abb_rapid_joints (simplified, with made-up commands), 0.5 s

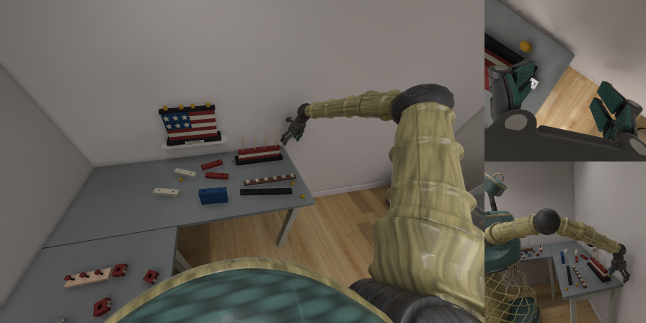R joints 111 44 36 70 -55 -48 -8, 918 -500 88, 21 10 -97, 28 -96 -4, 98. Torso joints 674. Base. Head -12 44. Camera 131 -18 726, 71 -15 -69, -20 -98 0
MoveAbsJ [110.6,44.5,36.4,70.2,-55.0,-48.1,-8.0], v10, fine, tool0;
g_MoveTo 97.6;
Set_torso [673.6];
Set_base [0.0,0.0,0.0];
Set_head [-11.6,43.8];

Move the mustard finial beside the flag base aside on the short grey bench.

MoveAbsJ [109.7,37.8,30.0,68.7,-54.6,-45.2,12.0], v80, fine, tool0;
Set_base [-0.1,0.0,0.0];
